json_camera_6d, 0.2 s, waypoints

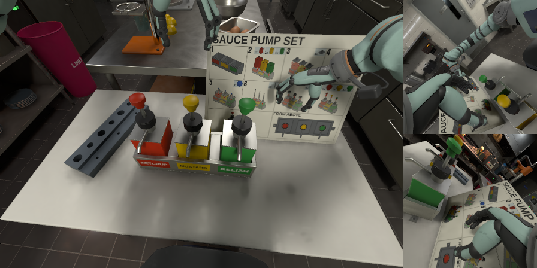R 244 -82 442, 2 60 80, -82 -45 35, 50, tips 12 8 104, 20 70 105, 5 70 105. L -24 -157 277, 2 60 80, -100 -7 7, 58, tips 12 -4 105, 20 -74 105, 5 -74 105. Base. Head 6 41. Camera 480, -2 -60 -80
{"right": {"position": [0.244, -0.082, 0.442], "rotation": [-0.576, 0.661, -0.482, -0.817, -0.454, 0.354], "gripper": 0.050, "thumb": [0.012, 0.008, 0.104], "index": [0.020, 0.070, 0.105], "middle": [0.005, 0.070, 0.105]}, "left": {"position": [-0.024, -0.157, 0.277], "rotation": [-0.097, 0.799, -0.594, -0.995, -0.069, 0.071], "gripper": 0.058, "thumb": [0.012, -0.004, 0.105], "index": [0.020, -0.074, 0.105], "middle": [0.005, -0.074, 0.105]}, "base": [0.000, 0.000, 0.000], "head": [0.099, 0.713]}

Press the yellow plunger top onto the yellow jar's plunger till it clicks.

{"done": true}
